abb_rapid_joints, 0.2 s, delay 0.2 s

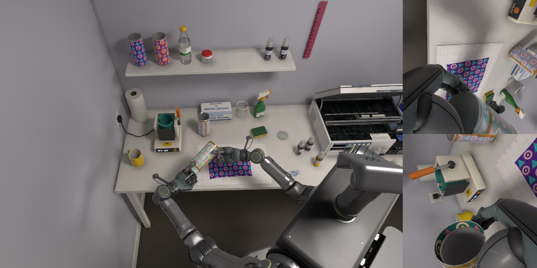R joints 6 2 102 49 -42 95, 674 -124 262, 54 79 29, 66 -18 -73, 94, tips 18 0 148, 28 112 149, 8 111 149, -12 48 79, -26 46 71. L joints 32 4 69 71 -84 96, 680 -12 239, -2 -97 24, -10 24 97, 67, tips 18 -12 148, 28 -96 149, 7 -98 149, -12 -51 67, -26 -50 60. Torso joints 858. Camera 114 465 1446, 45 -43 -79, -72 -70 -3
T_ROB_R: MoveAbsJ [6.2,1.5,101.7,49.0,-42.1,95.2], vmax, fine, tool0;
T_ROB_R: g_MoveTo 94.0;
T_ROB_R: Set_thumb [17.8,-0.2,147.7];
T_ROB_R: Set_index [28.2,111.8,149.2];
T_ROB_R: Set_middle [7.6,111.5,149.2];
T_ROB_R: Set_ring [-12.0,47.7,78.8];
T_ROB_R: Set_little [-25.5,46.5,71.1];
T_ROB_L: MoveAbsJ [31.7,3.5,68.8,70.9,-83.7,96.0], vmax, fine, tool0;
T_ROB_L: g_MoveTo 67.2;
T_ROB_L: Set_thumb [18.4,-12.2,148.1];
T_ROB_L: Set_index [28.5,-96.5,149.3];
T_ROB_L: Set_middle [7.3,-98.0,149.0];
T_ROB_L: Set_ring [-12.2,-50.7,66.8];
T_ROB_L: Set_little [-26.2,-49.9,60.5];
Set_torso [858.4];

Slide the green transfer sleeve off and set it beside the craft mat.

T_ROB_R: MoveAbsJ [6.3,1.6,101.7,48.9,-42.2,95.3], vmax, fine, tool0;
T_ROB_R: g_MoveTo 85.8;
T_ROB_R: Set_thumb [17.8,5.8,147.7];
T_ROB_R: Set_index [28.2,106.8,149.2];
T_ROB_R: Set_middle [7.6,106.5,149.2];
T_ROB_R: Set_ring [-11.8,47.9,79.1];
T_ROB_R: Set_little [-25.2,46.8,70.7];
T_ROB_L: MoveAbsJ [31.7,3.5,68.7,71.1,-83.7,95.9], vmax, fine, tool0;
T_ROB_L: g_MoveTo 52.3;
T_ROB_L: Set_thumb [21.4,-61.2,135.1];
T_ROB_L: Set_index [26.1,-71.2,145.1];
T_ROB_L: Set_middle [6.5,-72.7,143.1];
T_ROB_L: Set_ring [-12.5,-51.0,66.7];
T_ROB_L: Set_little [-25.8,-49.9,60.3];
